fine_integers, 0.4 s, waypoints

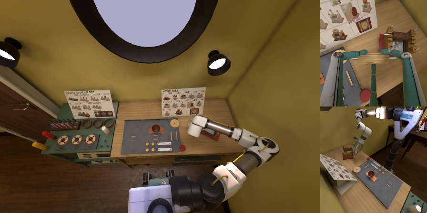R 477 -352 167, 46 -33 -83, -80 -57 -22, 47, tips 0 -29 199, 26 15 200, -27 16 202. Base. Camera 45 -16 1183, 54 -4 -84, -8 -100 0
47674,-35168,16683,25711,-14308,8951,4744,0,-2929,19912,2608,1482,19977,-2687,1559,20214,0,0,0

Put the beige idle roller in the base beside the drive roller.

47640,-49914,17099,24392,-15435,11203,3273,0,-2425,19812,1737,1470,19816,-1115,580,19851,-6,7,0
